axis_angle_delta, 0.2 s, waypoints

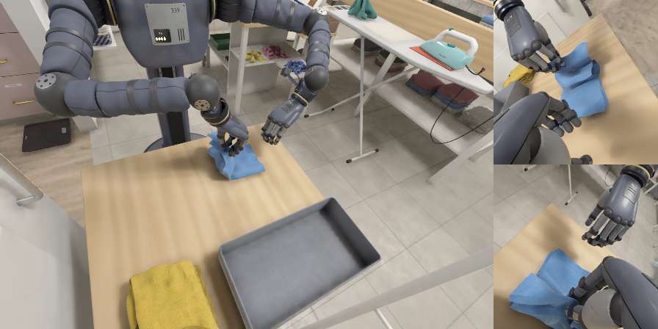R 512 42 893, 0 -16 -99, -1 99 -16, 0, tips 15 39 125, 21 53 126, 4 53 126, -13 48 123, -27 49 110. L 487 224 862, 1 -10 -99, -26 96 -10, 40, tips 15 -19 124, 21 -74 125, 4 -75 126, -13 -75 121, -28 -76 109. Base. Camera 929 -160 1389, -52 36 -77, 44 89 12

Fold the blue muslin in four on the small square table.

right position: 0.0 -1.4 0.4; rotation: 1.00 0.03 0.00 3.9; thumb: 0.6 4.4 -2.6; index: -0.3 -2.6 -1.3; middle: 0.1 -1.3 -0.7; ring: 0.0 -0.2 -0.1; little: 0.0 0.0 0.0
left position: 0.8 -1.4 -0.6; rotation: 0.58 0.03 -0.82 8.0; gripper: 4.0; thumb: 0.0 0.0 0.0; index: 0.0 0.0 0.0; middle: 0.0 0.0 0.0; ring: 0.0 0.0 0.0; little: 0.0 0.0 0.0
base: 0.0 0.0 0.0
